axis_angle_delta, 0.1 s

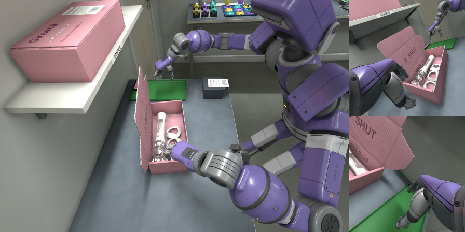R 561 -324 930, 7 -3 -100, 98 21 7, 57, tips 15 -2 125, 15 96 125, 6 43 74, -10 40 66. L 505 225 985, 13 -24 -96, -70 66 -26, 60, tips 14 -9 124, 21 -84 125, 4 -84 125, -13 -85 122. Base. Camera 523 555 1552, 0 -69 -73, -100 7 -6

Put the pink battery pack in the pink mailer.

right position: 4.1 -3.7 -1.0; rotation: 0.10 -0.16 -0.98 6.8; thumb: 0.0 0.0 0.0; index: 0.0 -0.1 0.0; middle: 0.0 0.0 0.0; ring: 0.0 0.0 0.0
left position: 0.0 0.0 0.0; gripper: 6.0; thumb: 0.0 0.0 0.0; index: 0.0 0.1 0.0; middle: 0.0 0.1 0.0; ring: 0.0 0.1 0.0
base: 0.0 0.0 0.0
